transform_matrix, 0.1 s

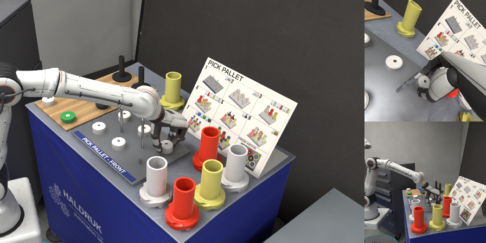R 676 13 39, 0 0 -100, 93 37 0, 42, tips 21 34 176, 34 97 178, 10 98 178, -14 61 80, -31 59 72. Base. Camera 166 -1123 1053, 36 72 -59, 91 -41 6
matrix: -0.374 0.927 -0.002 0.676 0.927 0.374 0.000 0.013 0.001 -0.002 -1.000 0.039; gripper: 0.042; thumb: 0.021 0.034 0.176; index: 0.034 0.097 0.178; middle: 0.010 0.098 0.178; ring: -0.014 0.061 0.080; little: -0.031 0.059 0.072
base: 0.000 0.000 0.000

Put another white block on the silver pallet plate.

matrix: -0.374 0.927 -0.004 0.675 0.927 0.374 0.000 0.013 0.002 -0.004 -1.000 0.039; gripper: 0.044; thumb: 0.020 0.032 0.177; index: 0.034 0.098 0.178; middle: 0.010 0.099 0.178; ring: -0.015 0.061 0.080; little: -0.030 0.059 0.072
